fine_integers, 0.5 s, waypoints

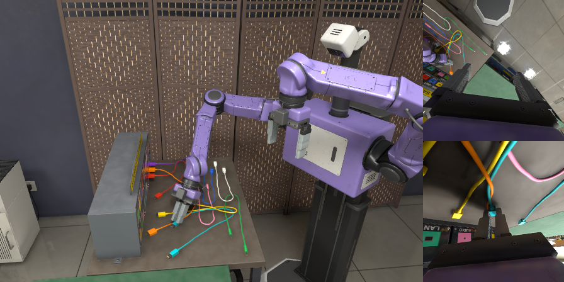R 604 -228 24, 55 19 -82, -34 94 -1, 14. L 418 75 409, 0 0 -100, 0 100 0, 94. Camera 1051 575 821, -53 -71 -46, -81 59 1
60371,-22798,2395,-4375,24916,1294,1384,41765,7518,40905,5,-31413,12,9400

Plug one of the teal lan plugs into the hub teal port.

60179,-23909,5395,-2581,24706,868,0,41713,7518,40868,-15,-31415,11,9400
